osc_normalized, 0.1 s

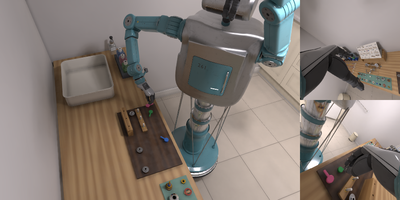R 212 -297 106, 3 7 -100, 37 93 7, 3, tips 16 36 124, 23 54 125, 6 54 126. L 416 60 866, 19 0 -98, -98 0 -19, 96, tips 15 12 123, 21 -106 124, 4 -106 125. Base. Camera 1007 134 1133, -59 -31 -75, -47 88 0

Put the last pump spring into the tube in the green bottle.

[-0.089, -0.116, 0.021, 0.000, 0.000, 0.000, 1.00, 0.000, 0.000, 0.000, 0.000, 0.000, 0.000, 0.000, 0.000, 0.000, 0.000, 0.000, 0.000, 0.000, 0.000, 0.000, -1.00, 0.000, 0.000, 0.000, 0.000, 0.000, 0.000, 0.000, 0.000, 0.000, 0.000, 0.000, 0.000]
